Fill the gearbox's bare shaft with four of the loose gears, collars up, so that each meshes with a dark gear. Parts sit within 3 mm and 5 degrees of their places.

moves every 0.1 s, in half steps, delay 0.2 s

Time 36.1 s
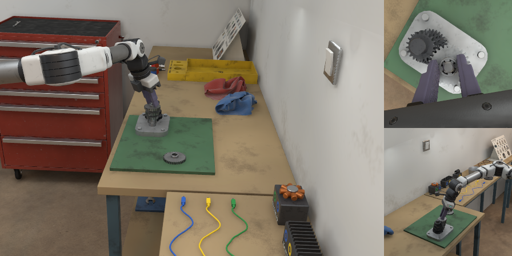C525 R470642616527592527570500429025e420580517

hold
R500502500500500500510
R500500500
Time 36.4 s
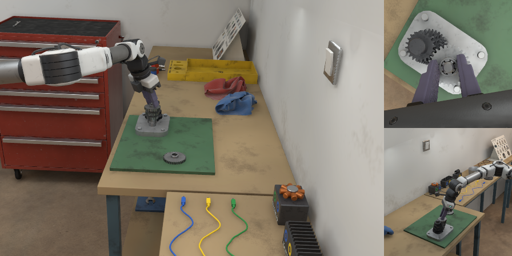C525 R470643616527592527570500429025e420580517

hold
hold
hold
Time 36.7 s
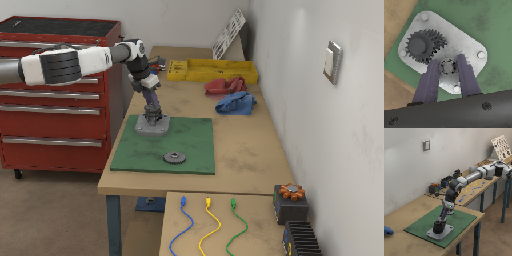C525 R470643616527592527570500429030e420580517

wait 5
R500480500
R498458498500500500509
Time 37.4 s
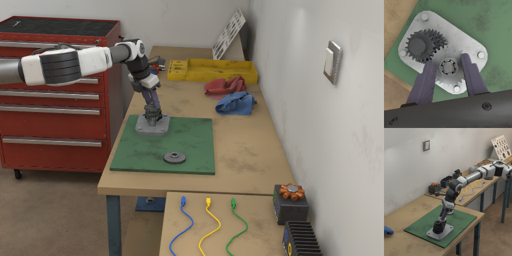C525 R470643616527592527570500429035e420580517

R491436491
R482426483500500502527
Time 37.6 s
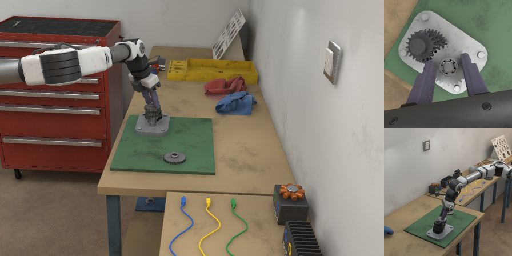C525 R470641616527592527570500429035e419580517

R474424474
R468434469500500500535e481470465
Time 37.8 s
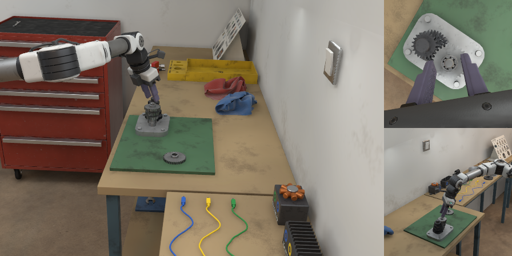C525 R470635615527592527570500429035e418576516

R474450474
R481466481
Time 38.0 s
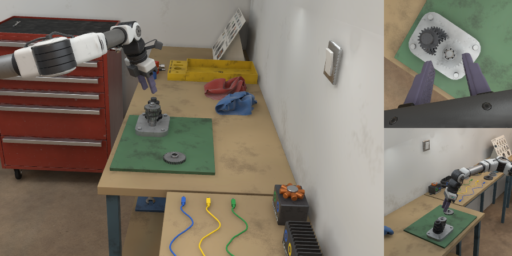C525 R467626612527593527570500429046e416572513

R491484491
hold
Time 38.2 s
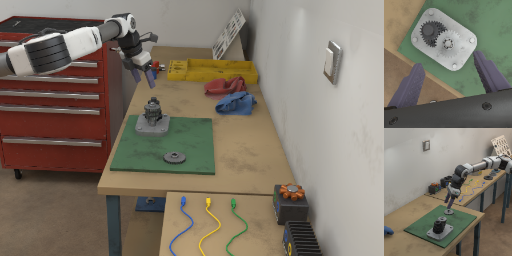C525 R464620609527592527570500429070e415569509

R500500500
hold
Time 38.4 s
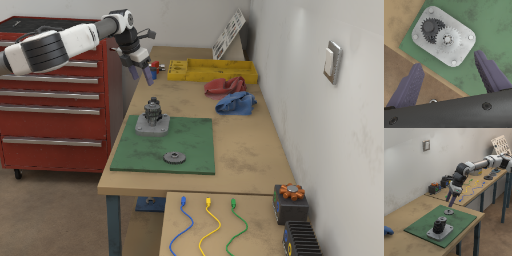C525 R462618608527592527570500429070e414568508

hold
hold
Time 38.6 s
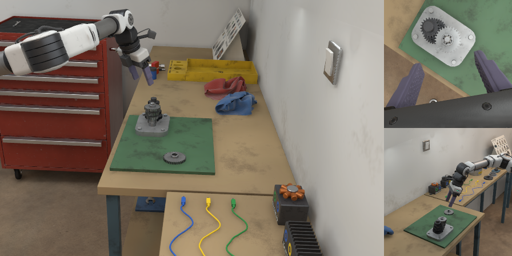C525 R462618608527592527570500429070e414568508

hold
hold
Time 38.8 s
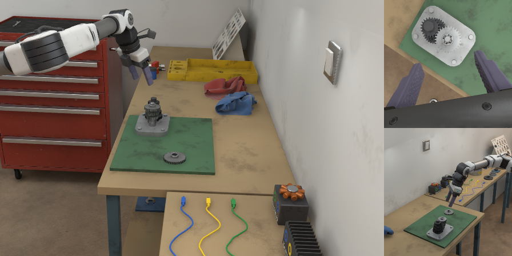C525 R462618608527592527570500429070e414568508

hold
hold
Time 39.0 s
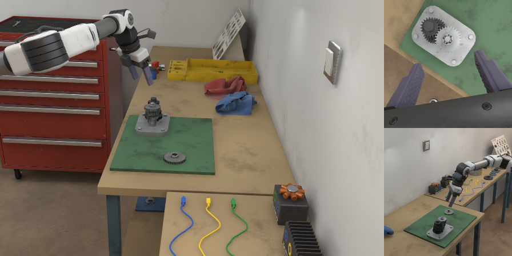C525 R462618608527593527570500429070e414568508

hold
hold
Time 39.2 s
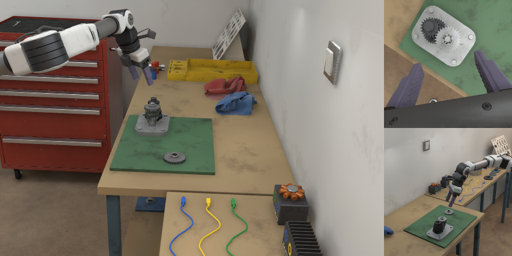C525 R462618608527593527570500429070e414568508

done
